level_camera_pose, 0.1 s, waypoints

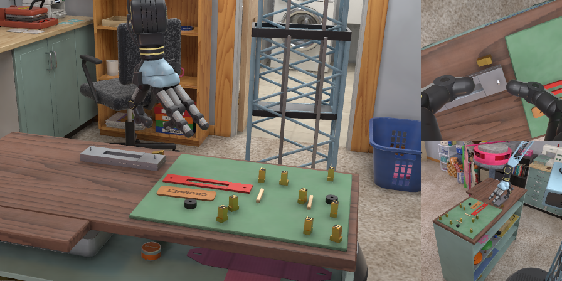R -121 470 1347, 8 100 -5, 80 -10 -59, 43, tips 0 -36 158, 30 124 157, 0 30 160, -30 122 160. Camera 1359, 1 35 94, 100 -3 0
R470618587508600495580490441043t500500500i500500500m500500500r500500500

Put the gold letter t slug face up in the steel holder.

R470618587509599495588490453034t500504498i500494505m500494498r500497503
